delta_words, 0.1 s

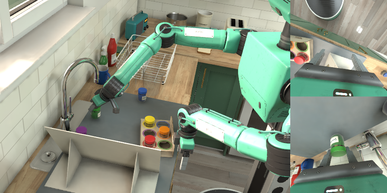R -152 974 1353, -43 83 36, -64 -1 -77, 47. L 228 907 969, -1 100 0, 2 0 -100, 90. Base. Camera 1071, 5 55 83, 100 -9 0

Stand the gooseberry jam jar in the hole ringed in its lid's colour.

R right 24 up 34 near 17 ccw 1 close 11 L right 1 tipaway 0 B500500500
